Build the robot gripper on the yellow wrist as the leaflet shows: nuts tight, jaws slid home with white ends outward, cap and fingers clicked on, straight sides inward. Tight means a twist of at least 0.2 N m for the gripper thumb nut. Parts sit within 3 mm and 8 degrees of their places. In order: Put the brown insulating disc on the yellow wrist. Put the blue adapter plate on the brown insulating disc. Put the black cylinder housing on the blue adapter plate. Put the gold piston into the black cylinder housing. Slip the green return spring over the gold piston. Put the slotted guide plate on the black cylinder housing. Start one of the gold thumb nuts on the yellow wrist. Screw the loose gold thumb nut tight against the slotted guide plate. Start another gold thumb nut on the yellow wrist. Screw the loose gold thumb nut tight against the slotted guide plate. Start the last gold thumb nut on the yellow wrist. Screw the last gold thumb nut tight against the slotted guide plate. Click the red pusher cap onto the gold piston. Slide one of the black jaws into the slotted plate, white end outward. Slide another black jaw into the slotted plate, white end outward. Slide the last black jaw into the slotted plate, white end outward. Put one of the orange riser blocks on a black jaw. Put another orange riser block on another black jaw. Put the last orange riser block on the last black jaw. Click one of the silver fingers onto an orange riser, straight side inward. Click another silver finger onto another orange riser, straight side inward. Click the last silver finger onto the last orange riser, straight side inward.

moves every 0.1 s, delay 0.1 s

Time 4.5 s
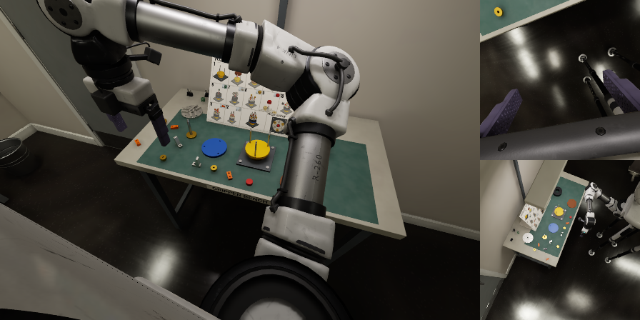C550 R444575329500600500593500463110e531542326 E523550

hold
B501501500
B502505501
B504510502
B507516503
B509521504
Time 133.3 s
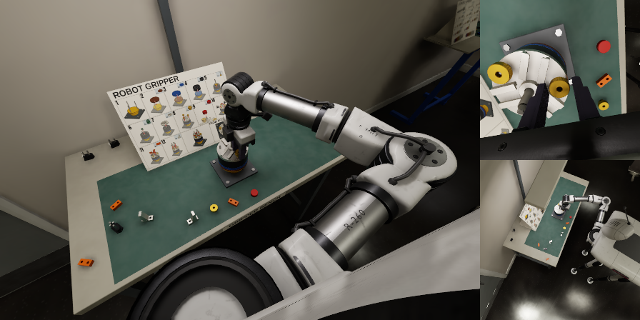C551 R496624356500600500568500427033e566565299 E479551

R500500499500435500500
R500500500500436500500e500506501
R500501500500436500500
R500501500500435500500
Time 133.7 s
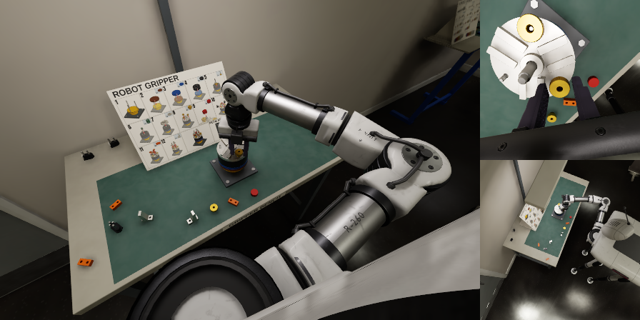C551 R496623356499600500600501508033e566568299 E479551

R500500500500435500500e500508501
R500500500500435500500
R500500500500436500500e500505501
R500500500500436500500
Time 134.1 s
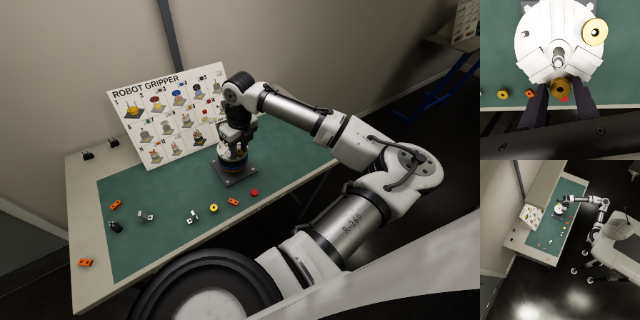C551 R496623356499600500555501583033e566572299 E479551

R500500500501435500500e500502500
R500501500501435500500
R500500500501435500500
R500500500500436500500e499505502
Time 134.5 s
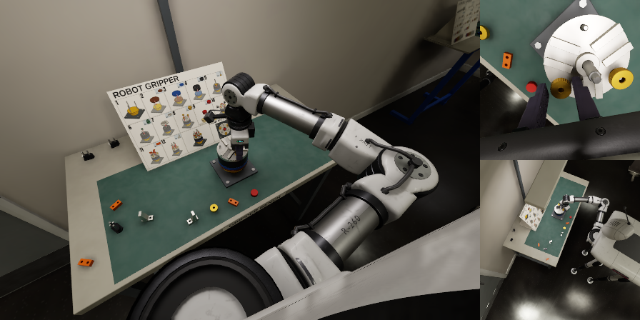C551 R496624356499600500469500595033e566574299 E479551

R500500500500436500500
R500500500500435500500
R499501500501435500500e500505502
R500500500501435500500
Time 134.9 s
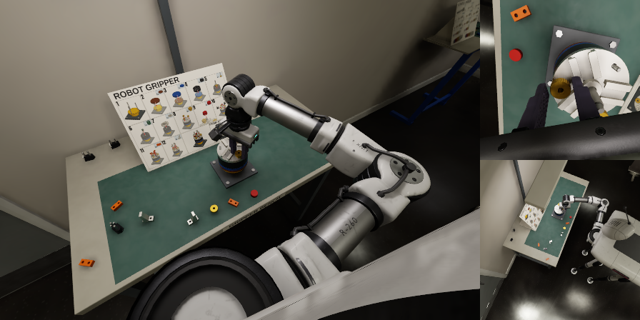C551 R496625356499600500406499535033e566578300 E479551

R500500500500439500467e501501501
R500499500500459500500
R500500500500481500500
hold
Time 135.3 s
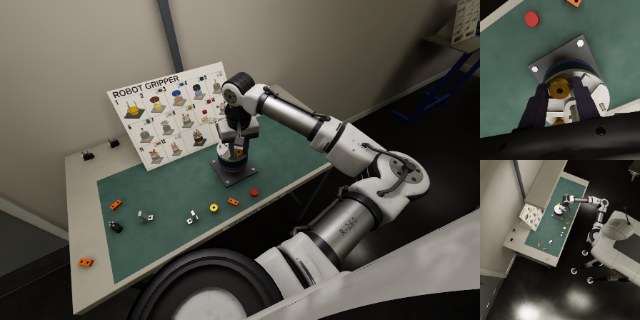C551 R496624356499600500406499467033e566577300 E479551

hold
hold
R499500500500500500500
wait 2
R499500500500525500500
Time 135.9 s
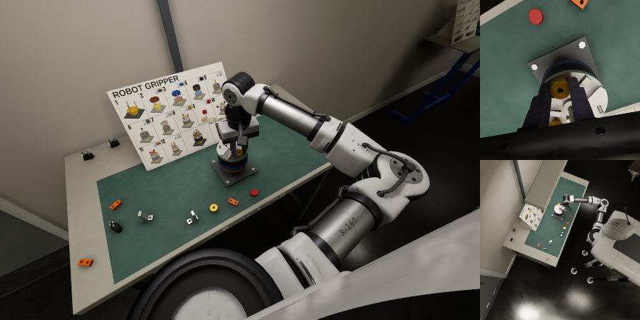C551 R496624356500600500406500465025e566577300 E479551

R499500500500550500500e500498501
R500500500500564500500e500495500
R500500500500565500500
R500500500500565500500
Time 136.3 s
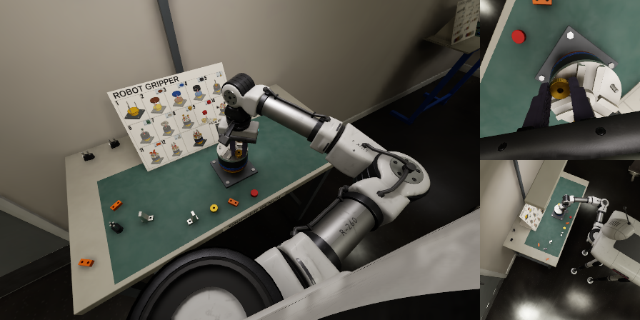C551 R496625356500600500408500540025e566577300 E479551

R500500500500565500500e500493500
R500500500500565500500
R500500500500565500500e500490499
R500500500500565500500
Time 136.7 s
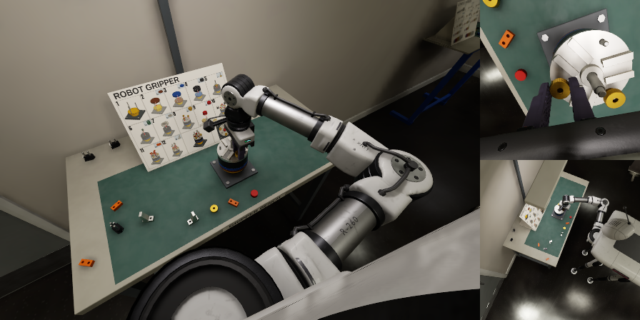C551 R496624356500600500474500597025e566574300 E479551

R500500499500565500500e500492499
R500500499500564500500
R500500499500564500500e501494499
R500500499500565500500e500493499
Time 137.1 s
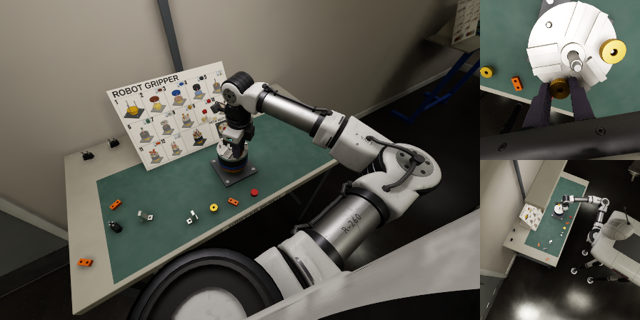C551 R496624356500600500559500580025e566571299 E479551

R500500499500565500500
R500500499500565501500e500492498
R500500499500564501500
R500500499500564501500
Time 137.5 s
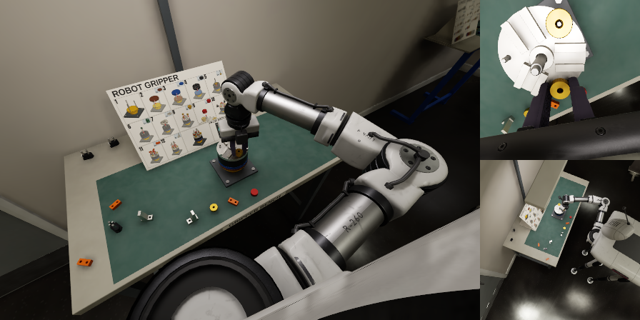C551 R496623356500600501600500503025e566567299 E479551

R500499499499565501500e500493499
R500499499499565501500
R500499499500565501500e500490498
R499499499500565500500
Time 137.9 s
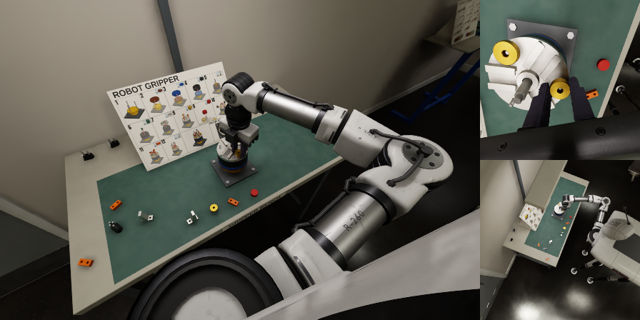C551 R496624356500600500565500424025e566565299 E479551

R499499499500565500500e500489498
R499499499500564500500e499487498
R499499499500560500510
R499499499500541500508
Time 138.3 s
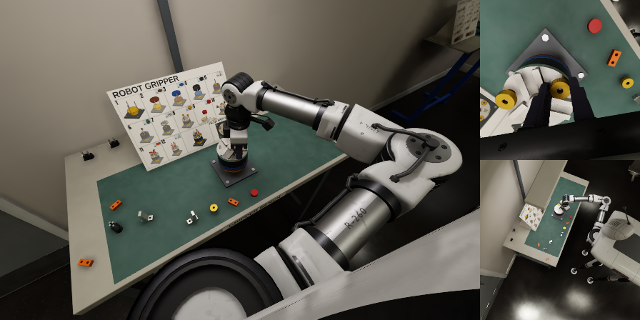C551 R496624356500600500483500402025e565561298 E479551

R499499499500519500500
R499499500500505500500
hold
hold
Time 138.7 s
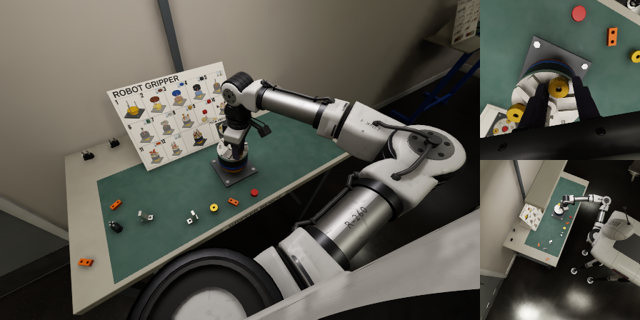C551 R496623356500600500466500406033e565560298 E479551

hold
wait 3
R500500500500476500500e501500499
R500500499500452500500
R500500500500439500500
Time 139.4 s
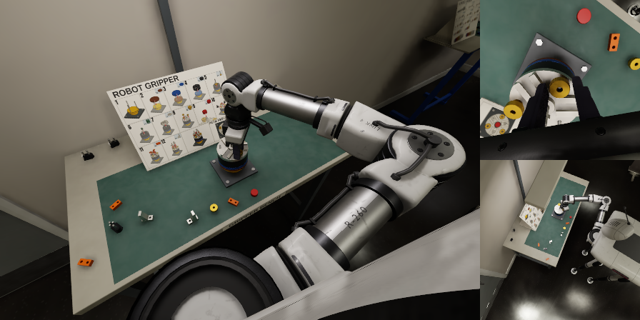C551 R496623356500600500496500400033e566561298 E479551

R500500500500438500500e503512500
R500500500500438500500
R500500500500438500500e501506500
R500501500500438500500
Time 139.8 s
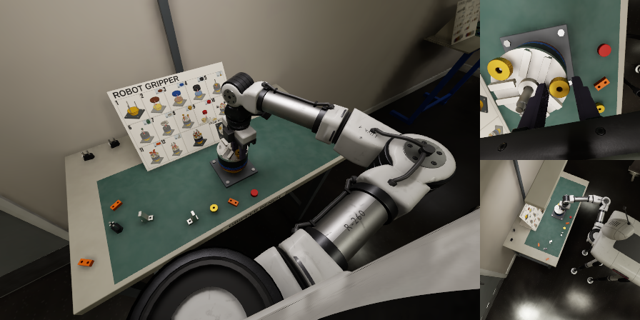C551 R496624356500600500573500432033e566566299 E479551

R500500500500437500500
R500500500500437500500e500507501
R500500500500438500500
R500500500500438500500
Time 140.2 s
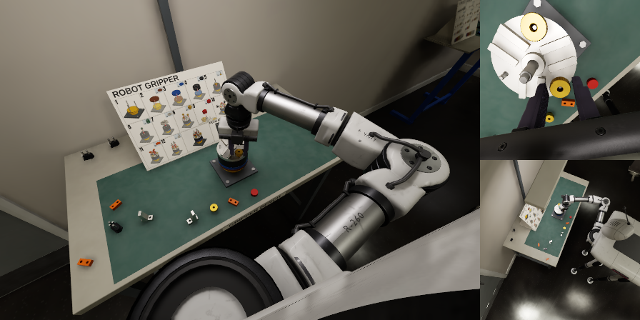C551 R496623356499600500599501512033e566568299 E479551

R500500500500438500500e500506501
R500500500500438500500
R500500500500438499500
R500501500500437500500e500507501
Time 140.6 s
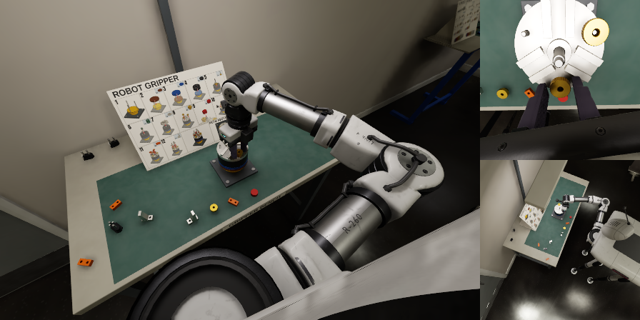C551 R496623356500600500555501583033e566572299 E479551

R500501500500437500500
R500500500501438500500e500503500
R499500500501438500500
R500500500500438500500e500502500
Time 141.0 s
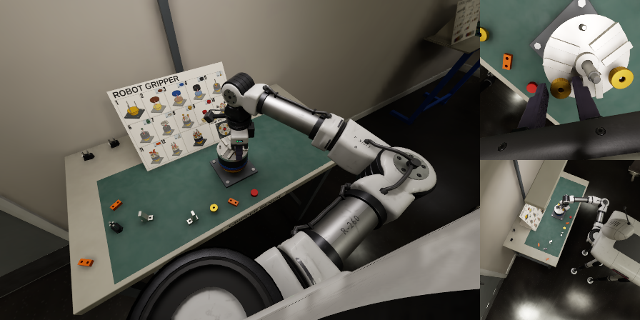C551 R496624356500600500472500596033e566574299 E479551

R500500500500437500500
R500500500500437500500
R500499500500438500500e500505501
R500500500500438500500
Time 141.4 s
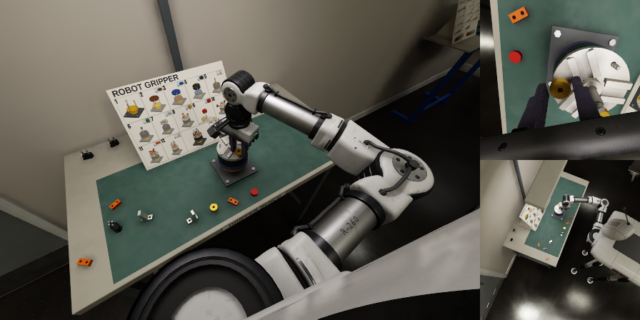C551 R496623356499600500409500540033e566576300 E479551

R500500500500438500500e501502500
R500502500500438500500
R500500500501441500467e500500500
R500499500501460500500
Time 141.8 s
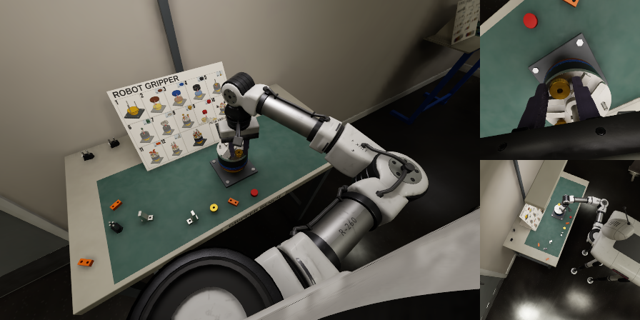C551 R496624356500600500409500458033e566577300 E479551

R500499500500481500500
R500500500
hold
hold
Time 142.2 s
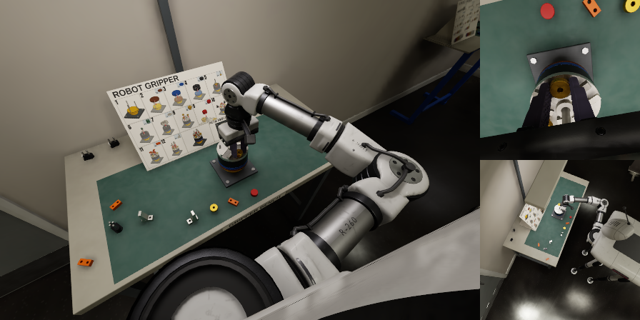C551 R496623356500600500418500443025e566577300 E479551

hold
hold
R499500500500524500500
R499500500500548500500e501498500
R499500500500561500500
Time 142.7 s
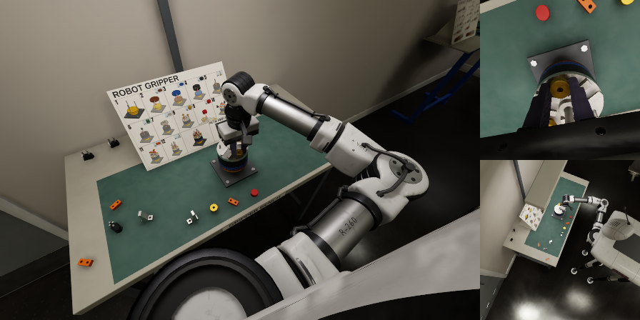C551 R496624356500600500404500471025e566577300 E479551

R500500500500562500500e501496499
R500500500500563500500
R500500500500563500500
R500500500500562500500
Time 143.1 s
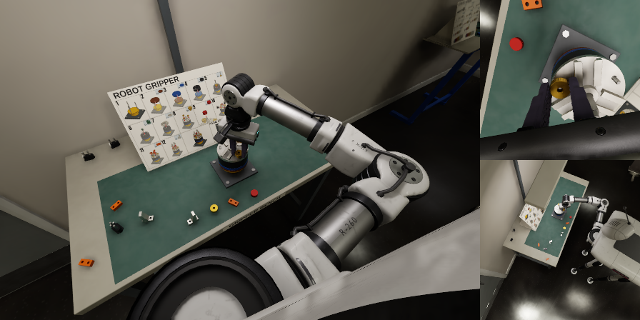C551 R496624356500600500416500554025e566577300 E479551

R500500499500562500500e501489498
R500500499500562500500
R500500499500562500500e500489499
R500500499500562500500
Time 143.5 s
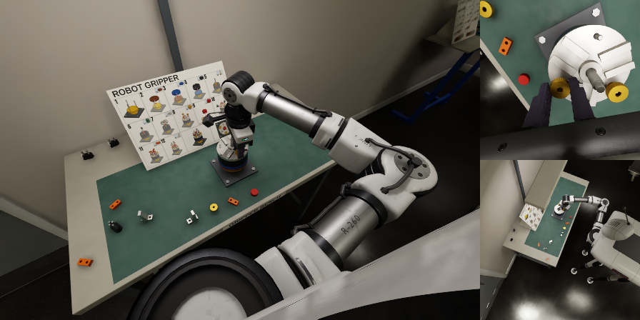C551 R496623356500600500486500599025e566573299 E479551

R500500499500562500500e501495499
R500500499500562500500e500494499
R500500499500562500500
R500500499500562500500e500494499
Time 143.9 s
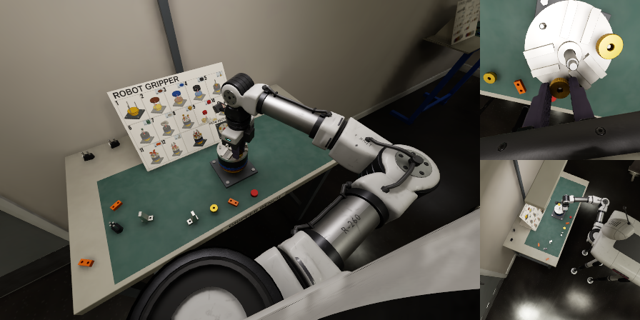C551 R496623356500600500566500575025e566570299 E479551

R500500499500562500500
R500500499500562500500e500491499
R500500499500562501500
R500500500500563501500e500493499
